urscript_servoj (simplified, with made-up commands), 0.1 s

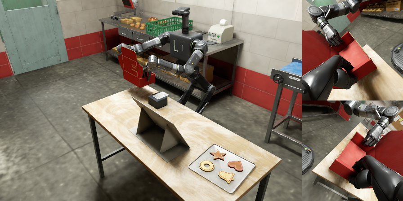R joints 72 25 -46 68 89 -92 -54, 556 -124 987, 0 0 -100, 1 100 0, 5, tips 15 38 124, 21 58 125, 4 58 125, -12 59 121, -28 58 109. L joints 70 21 -39 66 83 -97 -55, 559 115 989, 0 0 -100, 1 100 0, 5, tips 16 -35 124, 22 -55 126, 5 -56 125, -13 -55 122, -27 -54 109. Torso joints 290. Base. Camera 1671 1633 1879, -52 -69 -50, -79 62 -4
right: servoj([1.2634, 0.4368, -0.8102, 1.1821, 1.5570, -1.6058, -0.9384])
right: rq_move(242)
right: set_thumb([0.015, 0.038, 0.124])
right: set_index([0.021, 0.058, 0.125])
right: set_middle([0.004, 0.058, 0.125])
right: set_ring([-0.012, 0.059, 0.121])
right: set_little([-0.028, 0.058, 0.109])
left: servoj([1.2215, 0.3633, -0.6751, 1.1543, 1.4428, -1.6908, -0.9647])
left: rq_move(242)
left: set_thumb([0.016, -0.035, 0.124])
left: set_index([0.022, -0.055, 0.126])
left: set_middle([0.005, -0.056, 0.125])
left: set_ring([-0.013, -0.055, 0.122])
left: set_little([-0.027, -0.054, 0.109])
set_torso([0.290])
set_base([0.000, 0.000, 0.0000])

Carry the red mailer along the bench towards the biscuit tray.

right: servoj([1.2621, 0.4394, -0.8091, 1.1842, 1.5553, -1.6040, -0.9354])
right: rq_move(255)
right: set_thumb([0.016, 0.052, 0.119])
right: set_index([0.021, 0.050, 0.122])
right: set_middle([0.005, 0.049, 0.122])
right: set_little([-0.027, 0.055, 0.109])
left: servoj([1.2192, 0.3670, -0.6729, 1.1592, 1.4406, -1.6876, -0.9596])
left: rq_move(255)
left: set_thumb([0.017, -0.051, 0.119])
left: set_index([0.020, -0.044, 0.122])
left: set_middle([0.005, -0.054, 0.125])
left: set_ring([-0.012, -0.051, 0.120])
left: set_little([-0.026, -0.051, 0.109])
set_base([0.000, 0.050, 0.0000])
